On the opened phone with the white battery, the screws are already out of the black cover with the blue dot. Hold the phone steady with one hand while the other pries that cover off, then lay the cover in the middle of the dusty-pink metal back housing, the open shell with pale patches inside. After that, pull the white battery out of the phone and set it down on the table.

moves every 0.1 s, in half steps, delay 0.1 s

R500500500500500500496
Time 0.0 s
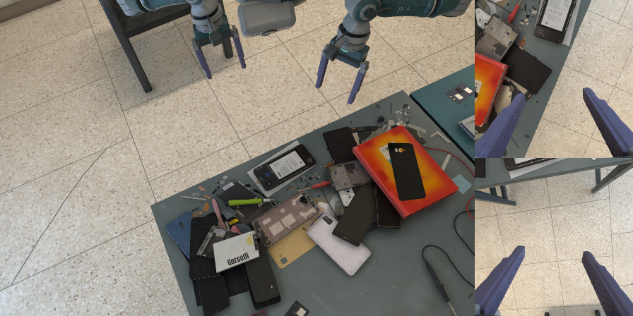C559 R470679423511599492402510481080e418638454 L537691407484597484421497561080e599643432

L492500492498502502500
R502500498498500500484e498490502 L480498478496506508500
R504500494496498498500 L467496465490508514500
R506500492494498498477 L463494459486510518500
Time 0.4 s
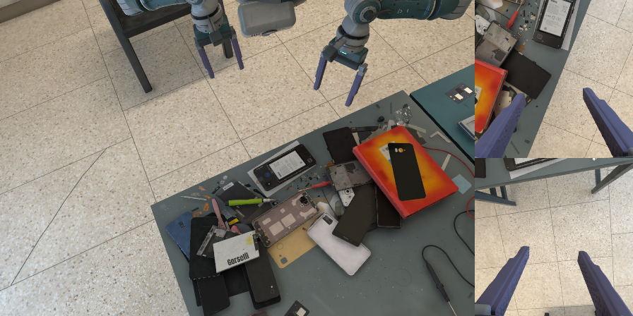C559 R470679423511599491402510481064e418638454 L535690405480597483422495563080e598644431

R508502490492498496500 L461494457480510524500
R510502488490496496462 L459494457475510529500
R512502484488496494500 L457494455469510533500
R516502480486494494500 L455494455463510535500
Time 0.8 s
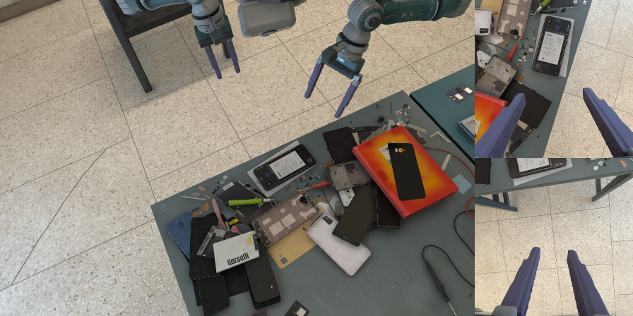C559 R471679420514598486403511478033e417638455 L527689396464589472428492569080e599644433

R512500484488496496500 L467494467469506529500
R508500492 L482496484482504516500
hold
R502500496498500498497 L496500494496500504500
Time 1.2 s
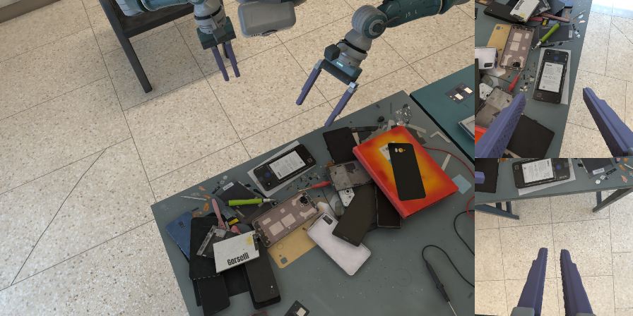C559 R473679418516597480404511475017e417639455 L521689391450577460432493573080e602640437

R508502488492498496500 L484498478480502516500
R516502480484494494500 L469496465465504527500
R518502478482494494500 L463494465461506533500
R518502478482494494500 L463492469463506533500
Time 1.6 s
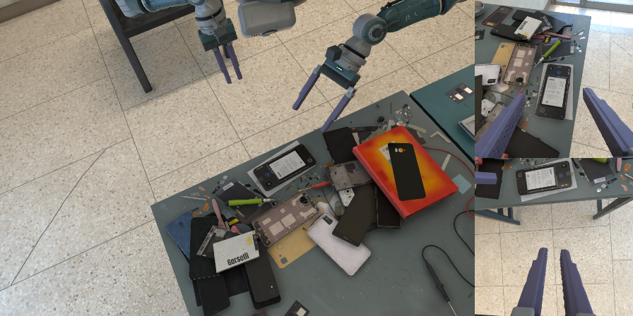C559 R475679415519595474405512472014e417639455 L518688386441564450433496574080e603639438

R516502478484496494500 L465494471469506531500
R516502478484494494500 L465494471473508531500
R516500478482494494500 L465492471479510530500e490540488
R518500476480494494500 L463492471485516530500e488544488
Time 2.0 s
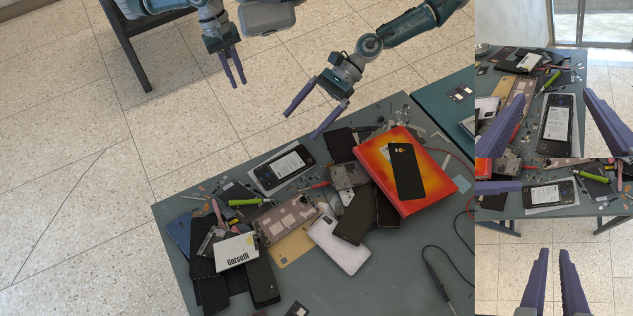C559 R478680411524591465406512468014e416642455 L511687381428539443437498578080e602644438

R521500474478494494500 L463490471493520530500
R521502472478494494500 L467496471506524524500
R521502472478494494500 L471496473516526518500
R521500472478494494500 L469490475522528510500
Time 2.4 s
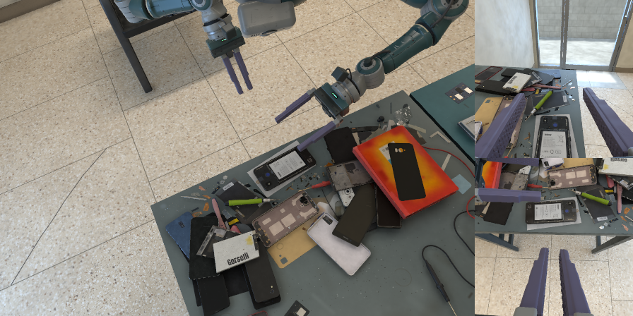C559 R482680406528584453408510462014e416644456 L505686375415525453450489586080e599654436

R521500472478494494500 L470490479526526501500e467504457
R521500474476494494500 L474490483528522487500e467488453
R521500474476494494500 L476494486527518473500e465480451
R519500474478496494500 L480494490523514458500
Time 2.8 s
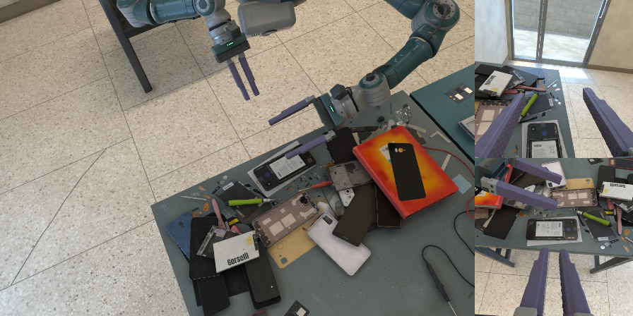C559 R486680401533575443410507458014e417648456 L499684371409532473464474590080e592656428

R519500474478496494500 L482496490517508446500
R518500476480496496500 L484494490511502436500
R516500480482496496500 L486494490509498432500
R512500482484496498500 L488494492507496428500
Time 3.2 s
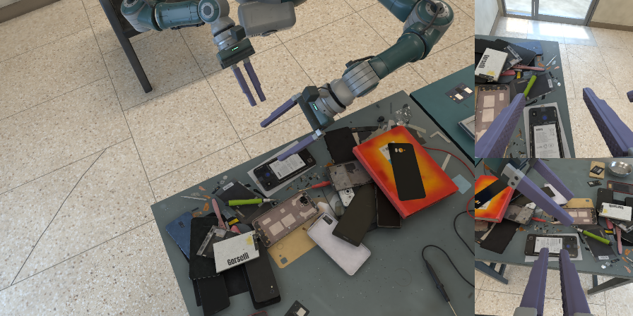C559 R490680396537566434411503454014e418652456 L495684370426565483460478589080e584649417

R512500484486498498500 L490494496507498428500
R510498488490498498500 L492494498509498432500
R508500492492498498500 L494494500511500438500
R504500494494498498500 L494494502513500446500
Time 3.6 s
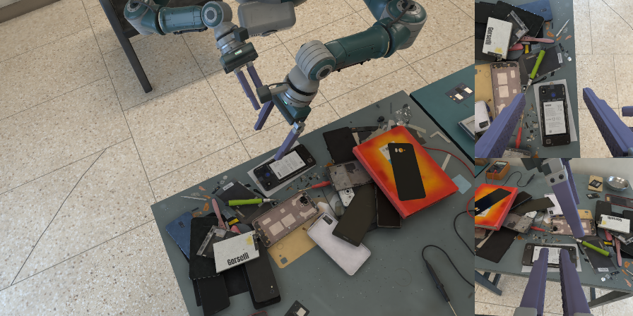C559 R492680393539559429412501453014e419655456 L493682369463592486452494588080e565639407

R502500496 L494494504513502456500
L496498504509500472500
R502500500 L498500502
hold
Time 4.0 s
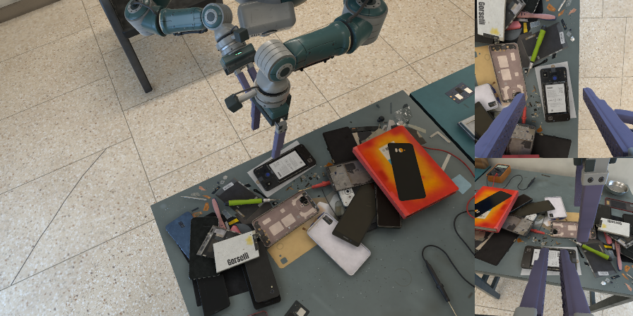C559 R492680392539558428412500452014e419656457 L492682369487599493452500588080e545632406

hold
hold
R500502500 L500502500
R500512500e500510500 L500514500e500518500
R500530500e500526500 L500528500e500534500
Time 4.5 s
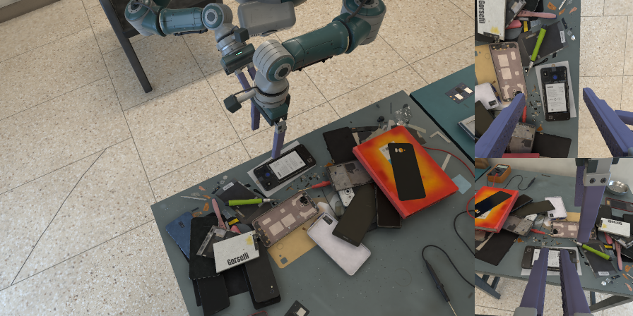C559 R493680392539558428412500452014e419656457 L492682369488599493452500588080e544632406

R500546500e500542502 L500546500e500548500
R500554500e500550504 L500554500e502550500
R500548500e500546502 L500550500e502544500
R498544500e500544500 L500544500e500542500
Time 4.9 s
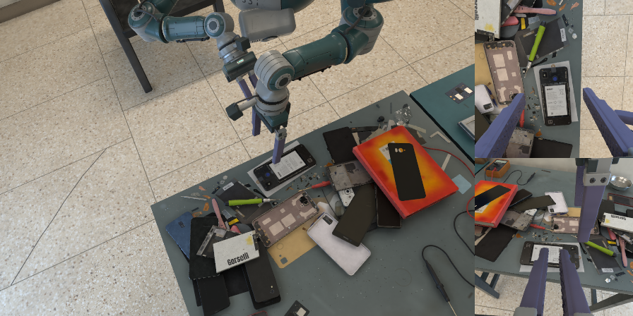C559 R493687392539558428412500452014e419663457 L492689369488599493452500588080e544640405

R498544500e500544500 L500542500e500544500
R500544500e500544500 L500544500e500546500
R502542500e500542500 L500544500e500544500
R500540500e500540498 L500540500e500540500
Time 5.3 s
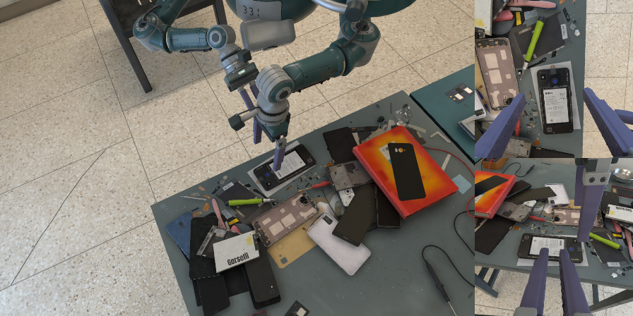C559 R492696392539558428412500452014e419671457 L492698369488599493452500588080e544648405

R500544500e500546500 L500544500e500544500
R500544500e500544500 L500542500e500544500
R500534500e500538498 L500534500e498538500
Re500522496 L500518500e498524500
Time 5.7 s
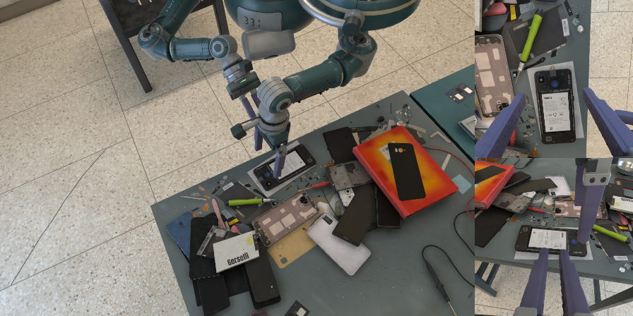C559 R493705392539558428412500452014e419680457 L492706369488599493452500588080e544656405

R500504500
hold
hold
hold
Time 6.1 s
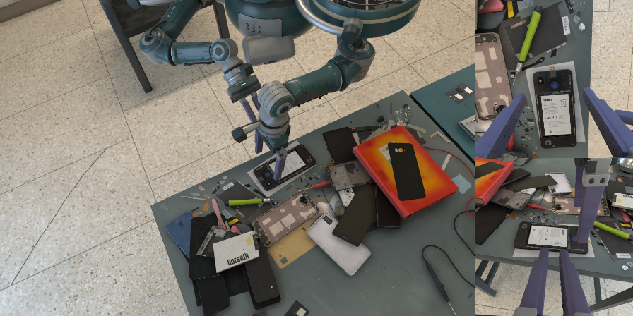C559 R493707392539558428412500452014e419682457 L492708369488599493452500588080e544659406

hold
R504506494 L500504500
R508510486 L500506500502500498500
R515518472 L498512498502500496500
R521524460498502500500 L496518498504500494495
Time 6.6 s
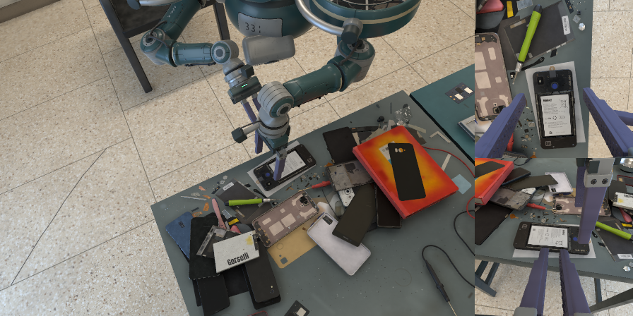C559 R493708391539558428412500452014e420683456 L492709369488599493452500588080e543660406

R527530451 L496526496504502492500
R529532449 L496530498506502490492
R527532451 L496532496506500490500
R523532456 L496530496504500490490
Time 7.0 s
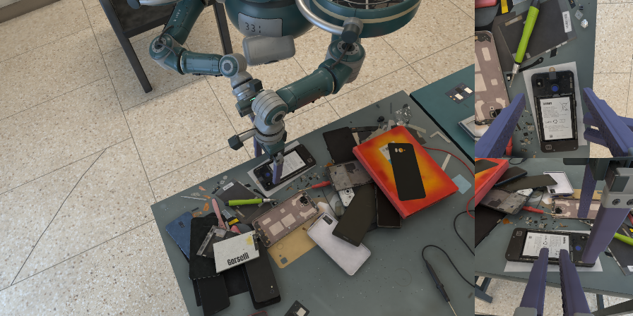C559 R498713383539557428412500453014e426686452 L491713369493600497453500588080e538661406

R517526466 L496526496504500492500
R513522474 L496522498504500494500
R508516484 L496516498502500496500
R506510490
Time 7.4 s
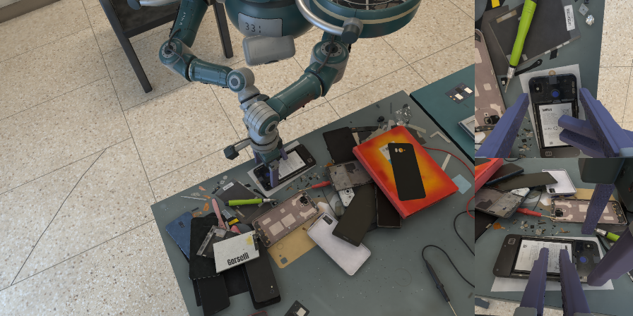C559 R502718375539557428412500453014e433687450 L491719368499600500453499588070e530663408

L500504498500500498500
L500502500
hold
hold
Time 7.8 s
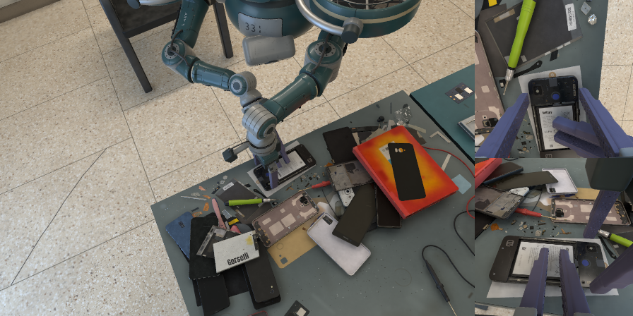C559 R503719374539557428412500453014e434688449 L491720368500600500453500588070e527663409

hold
R500504500
R498510500
R498516500
R500520500
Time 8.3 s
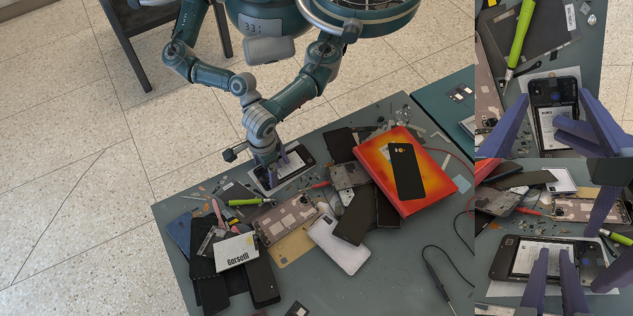C559 R502720374539557428412500453014e434688450 L490720368500600500453500588070e528663409

R500524500
R498530502
R496532506
hold
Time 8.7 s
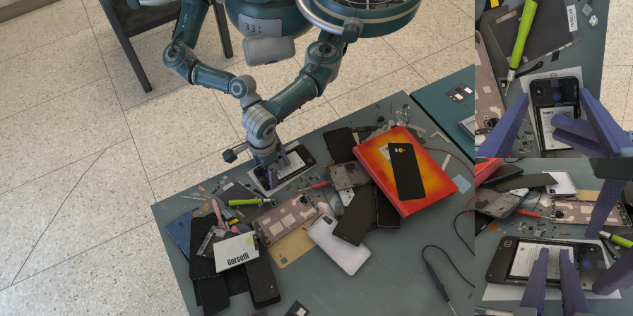C559 R503721373540554426412500452014e434690450 L490720367500600500452500588070e528663409

hold
hold
L500506508
R496534508 L498512512
L500516510
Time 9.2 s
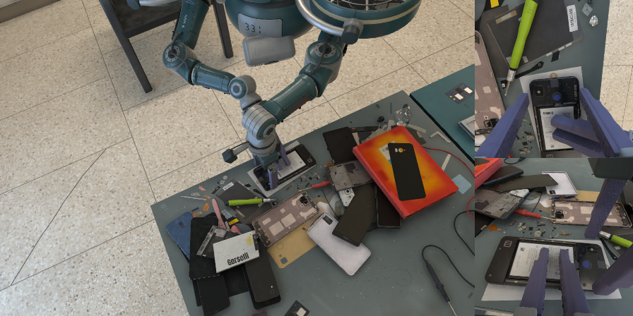C559 R503721373540554426412500452014e434690451 L490720368500600500452500588070e528663409

L500514508
L500514506
L498512506
hold
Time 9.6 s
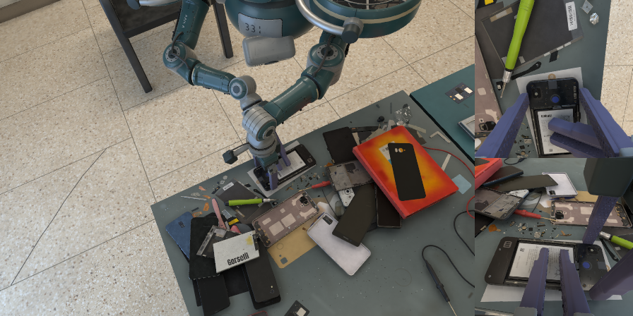C559 R503721373540553426412500452014e434690451 L490722368500600500452500588070e529664409

L500508506
hold
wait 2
R494534512 L500504504500500500503
L500500504500500500510
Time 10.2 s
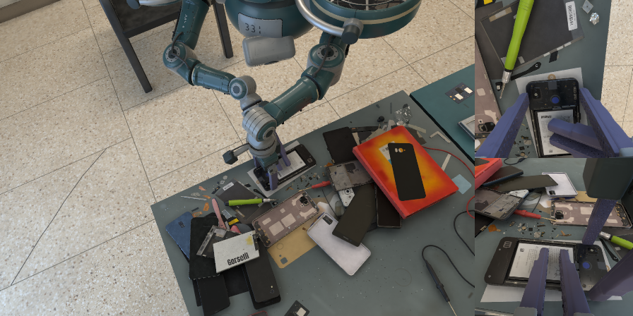C559 R503721373540553426412500452014e434691451 L490722368500600500452500588070e529665408

L500498504
hold
hold
L500502506
